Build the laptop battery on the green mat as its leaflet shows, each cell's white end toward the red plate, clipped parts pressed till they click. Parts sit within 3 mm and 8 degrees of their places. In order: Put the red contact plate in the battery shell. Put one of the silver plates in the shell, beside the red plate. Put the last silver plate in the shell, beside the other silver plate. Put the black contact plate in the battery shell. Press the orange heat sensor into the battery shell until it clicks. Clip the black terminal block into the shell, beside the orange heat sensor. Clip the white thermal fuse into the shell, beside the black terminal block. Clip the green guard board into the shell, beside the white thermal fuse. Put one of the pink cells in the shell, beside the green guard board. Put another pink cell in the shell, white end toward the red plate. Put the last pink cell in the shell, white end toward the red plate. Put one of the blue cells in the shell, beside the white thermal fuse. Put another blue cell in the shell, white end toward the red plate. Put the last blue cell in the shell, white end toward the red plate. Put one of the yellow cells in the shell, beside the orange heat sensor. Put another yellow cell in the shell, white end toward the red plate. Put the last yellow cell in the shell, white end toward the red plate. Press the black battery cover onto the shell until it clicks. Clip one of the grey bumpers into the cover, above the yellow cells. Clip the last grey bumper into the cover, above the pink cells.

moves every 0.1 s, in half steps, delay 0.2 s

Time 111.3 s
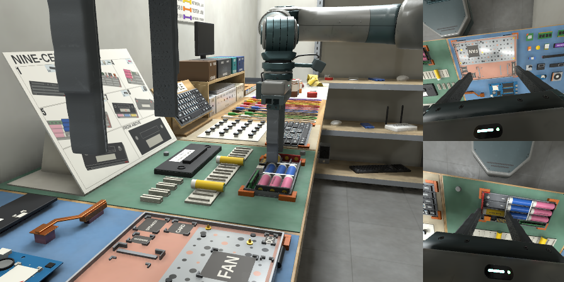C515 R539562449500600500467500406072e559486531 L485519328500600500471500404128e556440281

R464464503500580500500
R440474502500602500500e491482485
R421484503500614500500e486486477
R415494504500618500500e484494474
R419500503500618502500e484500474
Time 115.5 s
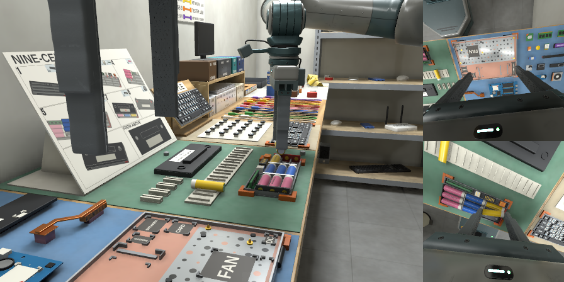C515 R544557447500600500521500598065e559477529 L485519328500600500471500404128e555439281

R504510500
hold
hold
hold
R502506502e500498500
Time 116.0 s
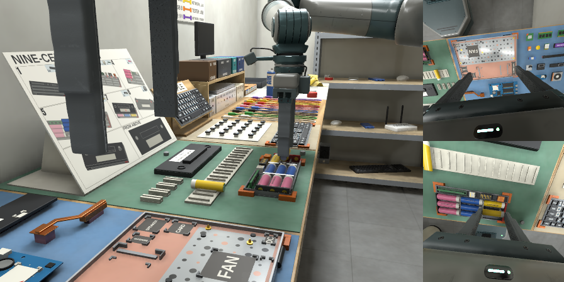C515 R545560447500600501533499595065e559479529 L485519328500600500471500404128e555439281

R502512502498500500500
R502516502
R502514500
R502512500
R502508500
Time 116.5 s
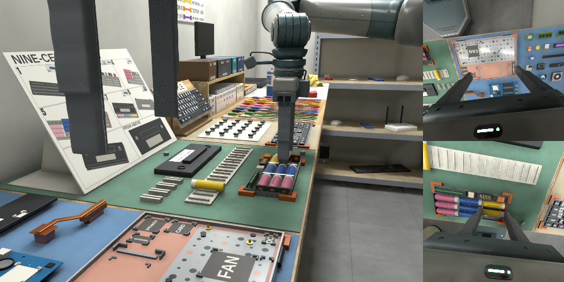C515 R545563447500600500533500595065e559480529 L485519328500600500471500404128e556440281

R502504500
R502502502
hold
R502500502500500500514
R502498500500500500507
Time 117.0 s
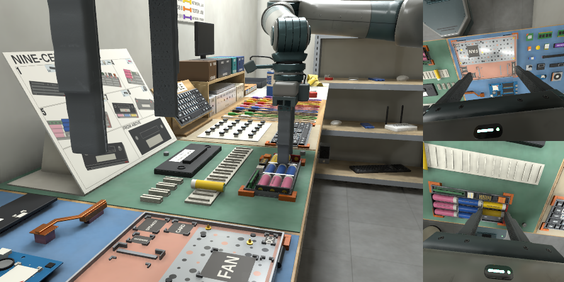C515 R545564447500600500533500595065e559481529 L485519328500600500471500404128e556440281

R502496500
R504486500
R502474500500498502500
R491458491500480502500
R474452479500460500508
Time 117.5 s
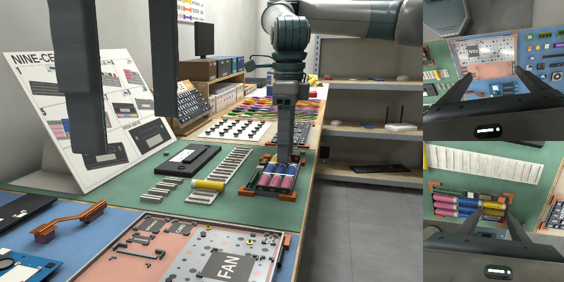C515 R545562447500600500532500595072e559479529 L485519328500600500471500404128e556440281

R444460455500436500500
R418476434500418500500
R399490418500408500500
R394496414500406500500
R390498411500404502500
